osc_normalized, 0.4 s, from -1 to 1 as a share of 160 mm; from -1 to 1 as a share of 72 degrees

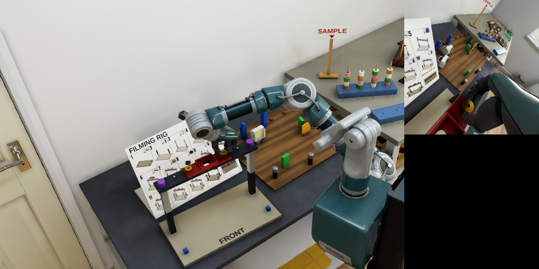R 511 38 1053, 0 0 -100, -8 -100 0, 21, tips 14 29 124, 24 65 125, 6 64 126, -10 43 56, -22 42 51. Base. Camera -286 852 2085, 57 -52 -64, -73 -67 -11

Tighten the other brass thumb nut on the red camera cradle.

[-0.001, -0.002, -0.002, 0.001, 0.000, 0.400, 0.39, 0.002, -0.030, -0.001, 0.001, 0.023, 0.000, 0.000, 0.031, -0.001, 0.000, 0.000, 0.000, 0.000, 0.000, 0.000, 0.000, 0.000, 0.000]
